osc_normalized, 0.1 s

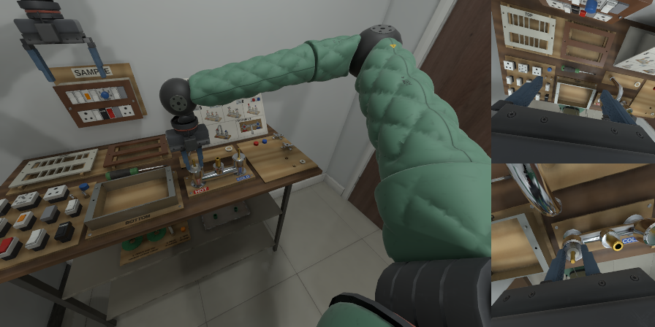R 614 -58 939, 0 0 -100, 2 -100 0, 30. L 827 187 1176, 0 0 -100, 0 -100 0, 110. Base. Head -23 38. Camera 142 -33 1294, 72 -31 -62, -39 -92 0

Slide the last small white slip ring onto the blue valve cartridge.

[0.000, -0.011, 0.042, 0.000, 0.000, 0.000, 0.45, 0.002, -0.001, -0.002, 0.000, 0.000, 0.000, -1.00, 0.000, 0.000, 0.000, 0.000, 0.000]
